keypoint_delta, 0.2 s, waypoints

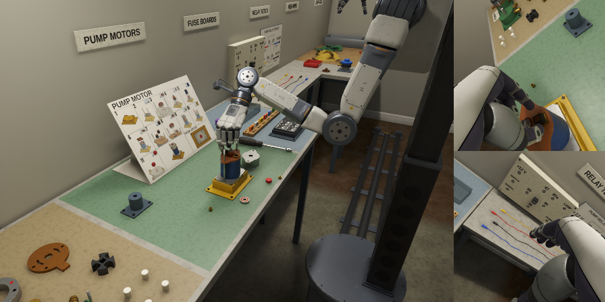R 593 114 1600, 0 100 0, -86 0 51, 96, tips 15 -12 123, 21 106 124, 4 106 125, -13 107 122, -28 104 102. L -1 465 887, -2 100 -3, 49 3 87, 12, tips 15 -28 124, 15 -66 125, 7 -44 72, -10 -40 63, -22 -39 56. Camera 608, 0 48 88, 100 0 0

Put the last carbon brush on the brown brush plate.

R500500500 L500470500500500500500500500t500500500i500500500m499500501r500500501l500500501
